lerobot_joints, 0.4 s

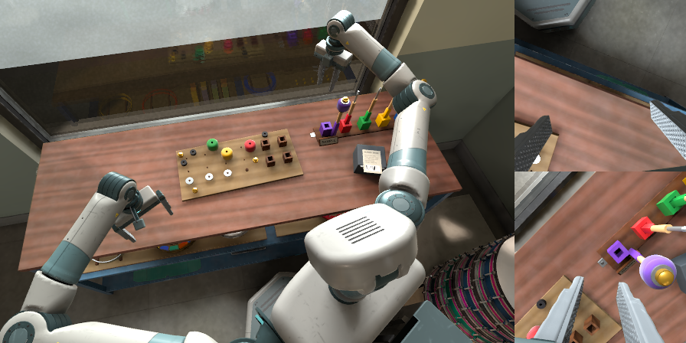R joints 78 66 -59 78 -99 109 91, 596 -600 300, 0 0 -100, -99 -15 0, 44. L joints 91 46 -86 110 -88 94 -116, 571 237 251, 0 0 -100, 0 100 0, 128. Torso joints 744. Base. Camera 92 184 1176, 38 -31 -87, -65 -76 -1
{"right_j1.pos": 78.5, "right_j2.pos": 66.0, "right_j3.pos": -58.9, "right_j4.pos": 78.0, "right_j5.pos": -99.3, "right_j6.pos": 108.9, "right_j7.pos": 90.8, "right_grip.pos": 34, "left_j1.pos": 90.6, "left_j2.pos": 45.9, "left_j3.pos": -85.6, "left_j4.pos": 110.1, "left_j5.pos": -88.0, "left_j6.pos": 94.3, "left_j7.pos": -115.7, "left_grip.pos": 100, "t1.pos": 744.4, "forward.pos": 0.0, "left.pos": 0.0, "turn_left.pos": 0.0}

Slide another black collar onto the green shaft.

{"right_j1.pos": 78.3, "right_j2.pos": 66.5, "right_j3.pos": -58.8, "right_j4.pos": 78.1, "right_j5.pos": -99.1, "right_j6.pos": 108.7, "right_j7.pos": 90.5, "right_grip.pos": 34, "left_j1.pos": 90.8, "left_j2.pos": 45.7, "left_j3.pos": -85.6, "left_j4.pos": 110.6, "left_j5.pos": -87.9, "left_j6.pos": 94.5, "left_j7.pos": -115.0, "left_grip.pos": 100, "t1.pos": 744.5, "forward.pos": 44.6, "left.pos": 78.5, "turn_left.pos": 1.1}
